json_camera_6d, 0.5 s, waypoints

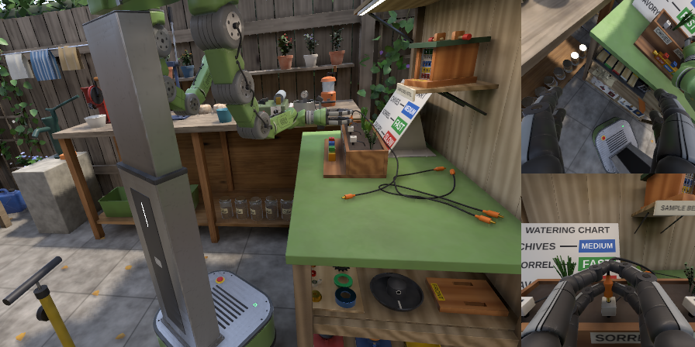R 376 -244 1218, 97 0 -23, -21 38 -90, 0, tips 19 -3 146, 18 6 148, -18 12 146, -18 -12 146. L -77 -374 1491, 66 71 24, 33 1 -94, 126, tips 18 74 147, 18 -74 147, -18 -74 147, -18 74 147. Base. Camera 451, -9 -92 -38
{"right": {"position": [0.376, -0.244, 1.218], "rotation": [-0.084, -0.927, -0.366, -0.211, 0.375, -0.903], "gripper": 0.000, "thumb": [0.019, -0.003, 0.146], "index": [0.018, 0.006, 0.148], "middle": [-0.018, 0.012, 0.146], "ring": [-0.018, -0.012, 0.146]}, "left": {"position": [-0.077, -0.374, 1.491], "rotation": [0.671, -0.706, 0.228, 0.332, 0.011, -0.943], "gripper": 0.126, "thumb": [0.018, 0.074, 0.147], "index": [0.018, -0.074, 0.147], "middle": [-0.018, -0.074, 0.147], "ring": [-0.018, 0.074, 0.147]}, "base": [0.000, 0.000, 0.000]}

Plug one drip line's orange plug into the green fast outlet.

{"right": {"position": [0.377, -0.235, 1.222], "rotation": [-0.090, -0.926, -0.367, -0.211, 0.378, -0.902], "gripper": 0.000, "thumb": [0.018, 0.027, 0.124], "index": [0.018, -0.039, 0.111], "middle": [-0.018, -0.031, 0.116], "ring": [-0.018, 0.031, 0.116]}, "left": {"position": [-0.077, -0.374, 1.491], "rotation": [0.671, -0.705, 0.228, 0.332, 0.011, -0.943], "gripper": 0.126, "thumb": [0.018, 0.074, 0.147], "index": [0.018, -0.074, 0.147], "middle": [-0.018, -0.074, 0.147], "ring": [-0.018, 0.074, 0.147]}, "base": [0.000, 0.000, 0.000]}
